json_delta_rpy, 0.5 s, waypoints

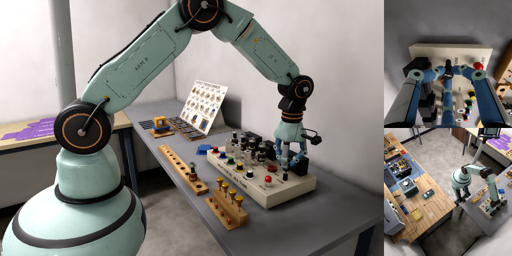R 540 -98 118, 1 2 -100, -88 48 0, 16, tips 0 -15 146, 14 8 146, -15 8 146. Base. Camera -5 -586 493, 38 86 -33, 91 -42 -5

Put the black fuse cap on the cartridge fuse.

{"arm": {"position": {"x": 0.8, "y": 0.2, "z": -19.7}, "rotation": {"roll": 0.4, "pitch": -0.2, "yaw": -0.1}, "grip": 0.01, "thumb": {"thumb_x": 0.0, "thumb_y": 15.1, "thumb_z": -7.6}, "index": {"index_x": -18.5, "index_y": -10.5, "index_z": -11.0}, "middle": {"middle_x": 19.1, "middle_y": -10.9, "middle_z": -11.7}}}
